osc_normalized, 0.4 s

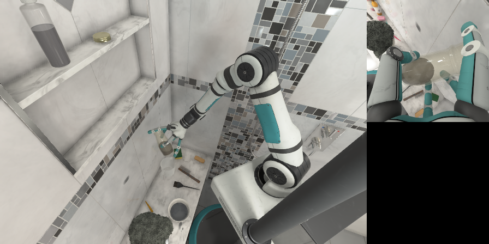R 499 298 603, 6 72 -69, 78 -46 -42, 66, tips 0 -42 146, 96 -31 141, 22 32 145, -25 36 146, -89 -29 145. Camera -66 466 1400, 61 -30 -74, -41 -91 3

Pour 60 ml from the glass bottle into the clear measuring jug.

[0.038, -0.100, -0.593, -0.081, 0.131, -0.131, 0.35, 0.000, 0.000, 0.000, 0.000, 0.000, 0.000, 0.000, 0.000, 0.000, 0.000, 0.000, 0.000, 0.000, 0.000, 0.000]
